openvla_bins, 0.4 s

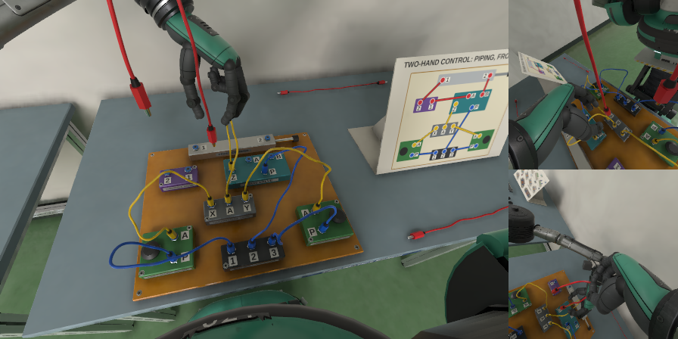R -94 -185 146, -9 52 85, -70 -64 32, 0, tips 17 39 107, 19 52 108, 6 45 63, -10 43 56, -22 42 51. L -68 -93 359, -8 82 57, -98 -16 8, 31, tips 15 -24 124, 24 -70 126, 6 -70 125, -10 -40 66, -21 -39 59. Base. Head -11 49. Camera 1317, 2 -59 -81

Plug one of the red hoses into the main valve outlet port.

128 128 128 128 128 128 1 128 128 128 128 128 128 128 128 128 128 128 128 128 128 128 128 146 123 128 128 128 82 128 128 128 128 128 128 128 128 128 128 128 128 128 128 128 128 128 128 128 128
